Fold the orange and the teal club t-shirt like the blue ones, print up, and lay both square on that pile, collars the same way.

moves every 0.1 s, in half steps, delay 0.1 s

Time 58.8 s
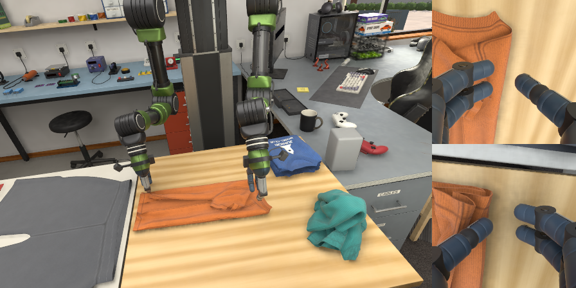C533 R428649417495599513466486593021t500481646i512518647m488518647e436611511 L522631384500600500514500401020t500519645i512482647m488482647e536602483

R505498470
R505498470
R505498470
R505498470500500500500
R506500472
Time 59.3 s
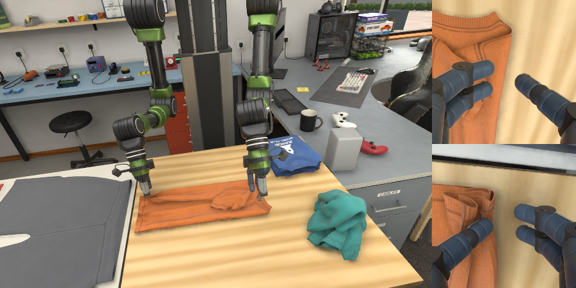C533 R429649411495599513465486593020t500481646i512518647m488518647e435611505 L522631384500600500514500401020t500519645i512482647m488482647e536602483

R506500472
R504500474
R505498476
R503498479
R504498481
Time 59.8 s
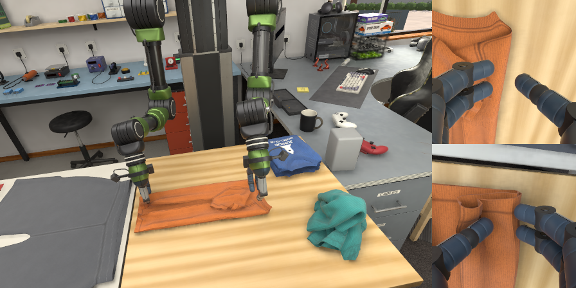C533 R430649405495599513465486593020t500481646i512518647m488518647e435611499 L522631384500600500514500401020t500519645i512482647m488482647e536602483

R504498481
R504496483
R507490486
R510482489496500499500
R512472491493500497500
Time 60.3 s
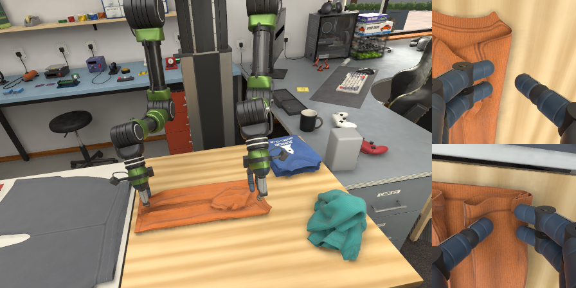C533 R431649401495599513465486593020t500481646i512518647m488519647e435611495 L522631384500600500514500401020t500519645i512482647m488482647e536602483

R515466494491500498500
R516464496491500496500
R516464496
R512474497495500497500
hold
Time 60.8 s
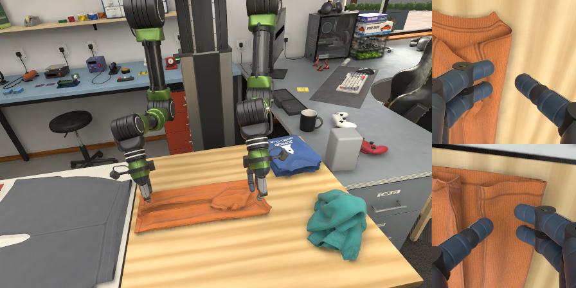C533 R434642400497600508465492593020t500481646i512518647m488519647e435611495 L522631385500600500514500401020t500519645i512482647m488482647e536602483

R502494501
hold
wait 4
L499500502500498502500
L495502503501496506500
L491504504502492510500
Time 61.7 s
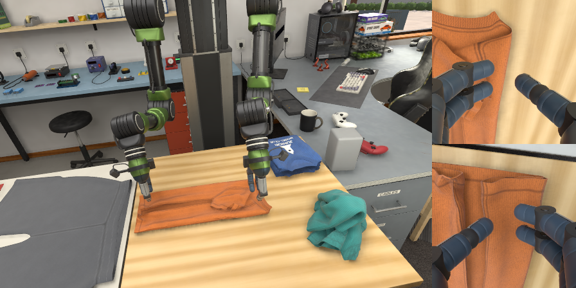C533 R434641399497600507465493593020t500481646i512518647m488519647e435611494 L522631384500600500515500401020t500519645i512482647m488482647e536602483

L487504505503488514500
L481506506504482518500
L477508505505478521500
L470510505506474525500
L466510504509470529500
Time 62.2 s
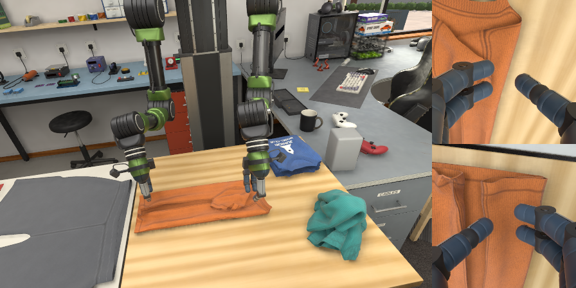C533 R434641399497600507465493593020t500481646i512518647m488519647e435611494 L519633385490599502524504403020t500519645i512482647m488482647e537602482

L462508503509464531500
L459508501510460535500
L459506499511456539500
L456506498513450540500
L455504494516446542500
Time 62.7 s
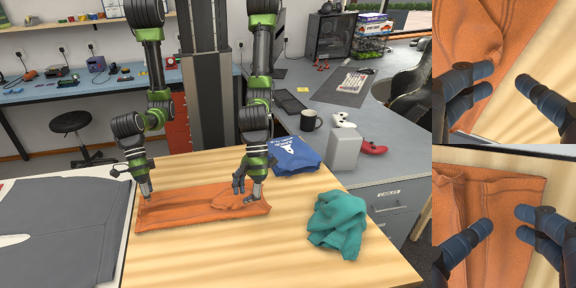C533 R434641399497600507465493593020t500481646i512518647m488519647e435611494 L510635385468595503544518412020t500519645i512482647m488482647e537601481

L455502490518442543500
L458500485519438545500
L462498480521432544500
L472496476523428544500
L480492468522422542500
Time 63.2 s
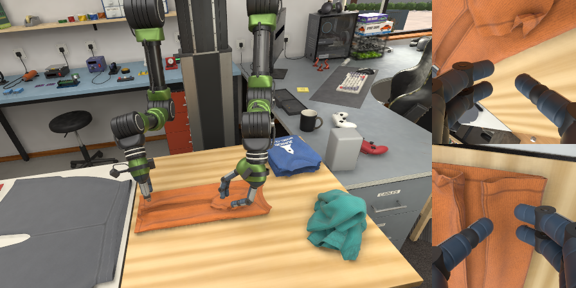C533 R434641399497600507465493593020t500481646i512518647m488519647e435611494 L501635383441580494566545440020t500519645i512482647m488482647e537601480

L491490463524418542500
L502490456524414540500
L512494454526412539500
L522498454527410537500
L531502456529408534500
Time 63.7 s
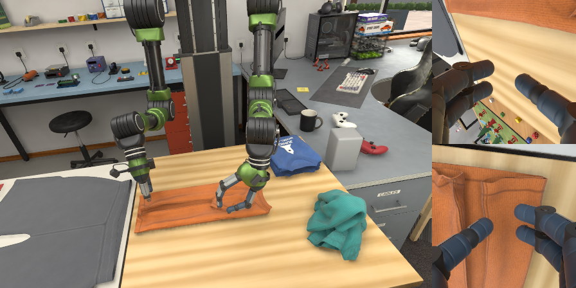C533 R434641399497600507465493593020t500481646i512518647m488519647e435611494 L498633374430564468570571490020t500519645i512482647m488482647e538600478

L541506458530404532500
L551512464534402531500
L559516470533402529500
L564522477535402527500
L569526486536402524500
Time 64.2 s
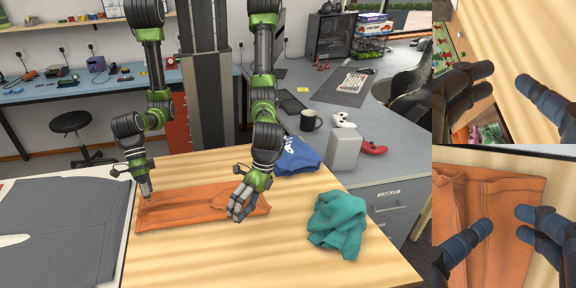C533 R434641399497600507465493593020t500481646i512518647m488519647e435611494 L507635365448560439538580546020t500519645i512482647m488482647e539599476

L571530496538402520500
L571534506539404518500
L569532515539406518500
L560526521537408518500
L548516522534410521500
